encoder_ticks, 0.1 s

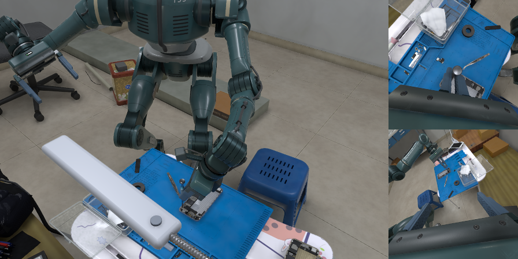R joints 21 51 3 117 -84 84 -13, 435 -238 756, 34 72 -60, 78 -57 -24, 110. L joints 58 13 -27 43 59 -95 -87, 603 152 563, -7 -49 -87, -99 15 -1, 9. Torso joints 99. Camera 1133 235 1196, -78 -9 -61, -13 99 2
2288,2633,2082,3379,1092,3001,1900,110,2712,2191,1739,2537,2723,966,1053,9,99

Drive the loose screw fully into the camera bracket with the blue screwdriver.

2288,2633,2082,3380,1092,3001,1900,110,2710,2194,1741,2548,2723,963,1064,0,99
